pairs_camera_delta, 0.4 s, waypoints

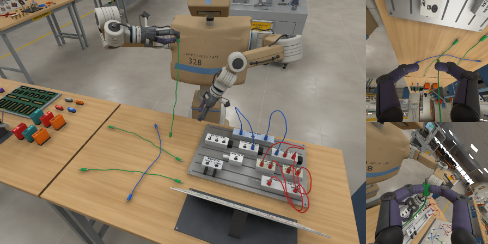R -14 -319 850, 96 -5 29, 29 2 -96, 7, tips 0 -13 130, 0 10 130. L 75 -33 1055, -43 62 66, -14 68 -72, 30, tips 0 23 130, 0 -23 130. Base. Camera 871, -4 -73 -68

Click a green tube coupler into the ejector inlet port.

R: position x=+1 y=+0 z=+1 rotation rx=+0.0 ry=+0.0 rz=+0.0 grip=-7 thumb thumb_x=+0 thumb_y=+16 thumb_z=-11 index index_x=+0 index_y=-22 index_z=-16 | L: position x=+1 y=+0 z=+0 rotation rx=+0.0 ry=+0.1 rz=-0.1 grip=+1 thumb thumb_x=+0 thumb_y=+1 thumb_z=+0 index index_x=+0 index_y=+0 index_z=+0 | base forward=+0 left=+0 turn_left=+0.0
